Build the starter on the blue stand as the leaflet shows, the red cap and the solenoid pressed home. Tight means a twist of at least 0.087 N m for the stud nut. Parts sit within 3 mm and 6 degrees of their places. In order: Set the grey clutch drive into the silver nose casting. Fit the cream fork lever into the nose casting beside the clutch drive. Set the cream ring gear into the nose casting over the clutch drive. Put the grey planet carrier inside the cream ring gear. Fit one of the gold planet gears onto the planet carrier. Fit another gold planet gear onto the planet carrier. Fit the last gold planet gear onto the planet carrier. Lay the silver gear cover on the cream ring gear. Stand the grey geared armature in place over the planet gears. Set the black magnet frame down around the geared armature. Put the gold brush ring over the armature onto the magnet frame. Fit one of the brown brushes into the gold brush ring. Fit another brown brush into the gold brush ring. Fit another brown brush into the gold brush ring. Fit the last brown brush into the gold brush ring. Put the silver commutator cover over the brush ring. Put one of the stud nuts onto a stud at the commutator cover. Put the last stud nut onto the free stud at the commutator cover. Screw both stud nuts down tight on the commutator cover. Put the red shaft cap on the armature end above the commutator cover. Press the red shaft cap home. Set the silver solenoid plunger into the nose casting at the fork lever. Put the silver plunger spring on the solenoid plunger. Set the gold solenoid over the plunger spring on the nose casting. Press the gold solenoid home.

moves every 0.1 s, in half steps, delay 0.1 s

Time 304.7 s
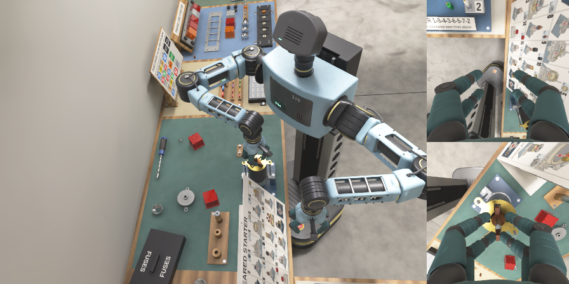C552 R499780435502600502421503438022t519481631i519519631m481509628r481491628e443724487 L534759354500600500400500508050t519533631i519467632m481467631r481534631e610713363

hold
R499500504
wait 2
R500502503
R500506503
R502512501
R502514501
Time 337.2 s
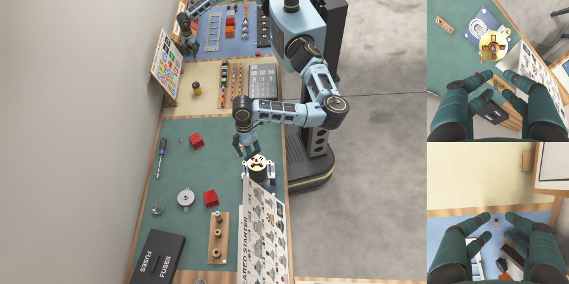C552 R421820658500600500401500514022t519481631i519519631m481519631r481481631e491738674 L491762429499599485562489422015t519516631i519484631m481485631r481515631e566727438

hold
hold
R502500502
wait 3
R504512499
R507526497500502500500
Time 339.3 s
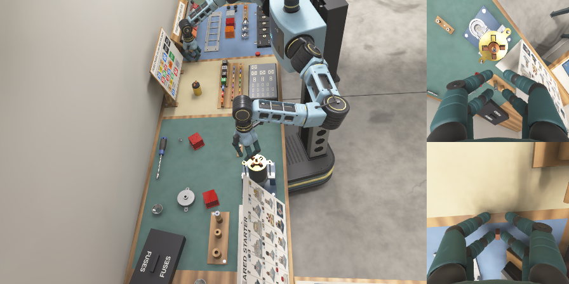C552 R422830658500600500401500515022t519481631i519519631m481510629r481490629e490742671 L491762429499599485562489422015t519516631i519484631m481485631r481515631e566727438

Rm500478487r500522487
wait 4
R502498500
R502492500
R502480500
R502462500
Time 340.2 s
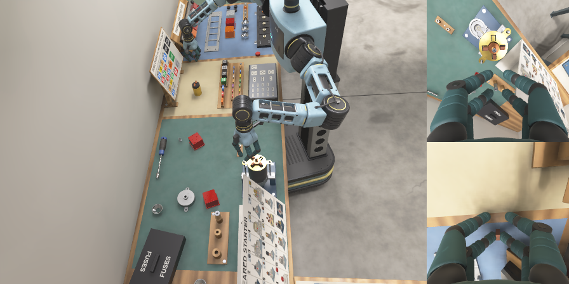C552 R422829658500600500401500515022t519481631i519519631m481509628r481491628e490741671 L491762429499599485562489422015t519516631i519484631m481485631r481515631e566727438

R502436500
R502410502
R502386500
R504370501500502498500
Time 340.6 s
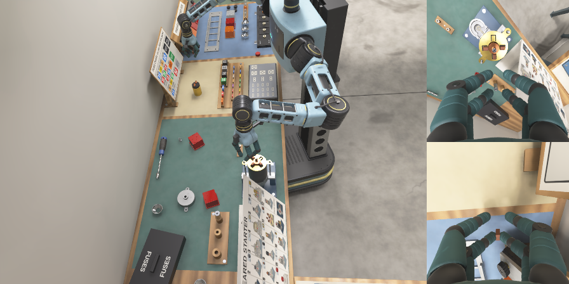C552 R422819658499600500401499515022t519481631i519519631m481509628r481491628e492738674 L491762429499599485562489422015t519516631i519484631m481485631r481515631e566727438

R504360499500506498500
R507358493500512498500
R524374470500520500500
R544398441500528500500
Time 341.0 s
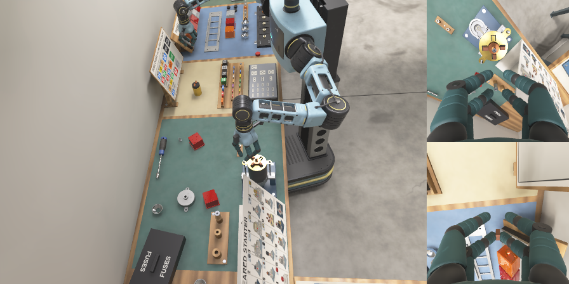C552 R422798657500600500402500519022t519481631i519519631m481509628r481491628e495732678 L491762429499599485562489422015t519516631i519484631m481485631r481515631e566727438

R563430414500536500500e519478516
R575456394498538498500e511484508
R581474385498540498500
R584482379498538498500
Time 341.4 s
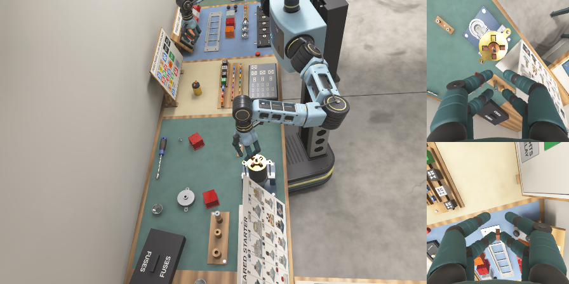C552 R431786644499600500407499537022t519481631i519519631m481509628r481491628e499728680 L491762429499599485562489422015t519516631i519484631m481485631r481515631e566727438

R586486380498540498500
R586486380498540498500
R586486380498540500500
R584486377498538500500
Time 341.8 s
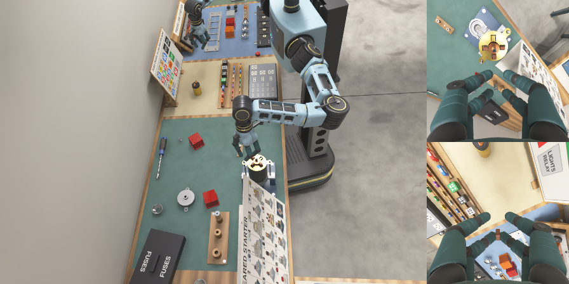C552 R444784625499600501417499555022t519481631i519519631m481509628r481491628e498728680 L491762428499599485562489422015t519516631i519484631m481485631r481515631e566727438

R580486377498538500500
R573486371498538498500e436494449
R565486368498540498500
R562486367498540498500
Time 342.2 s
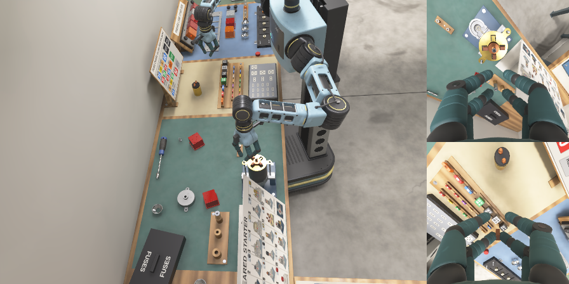C552 R456782605499600501430499571022t519481631i519519631m481509628r481491628e492728675 L491762428499599485562489422015t519516631i519484631m481485631r481515631e566727438

R562486367498540500500
R565486370498538500500
R575486374498538500500
R582486377498538500500
